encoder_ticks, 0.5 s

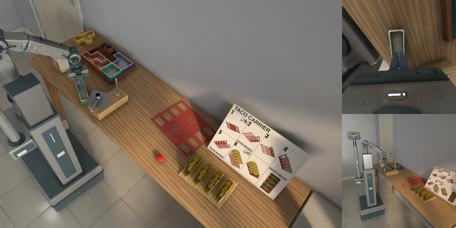R joints 48 -6 -62 129 -6 54 92, -66 -297 84, 1 0 -100, -31 -95 0, 3. Torso joints 405. Base. Camera -1175 141 1300, 40 -46 -80, -69 -72 7
2596,1979,1345,3521,1977,2658,3095,3,405,0,0,2048

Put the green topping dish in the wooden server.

2607,1985,1326,3540,1983,2635,3080,7,405,0,0,2048
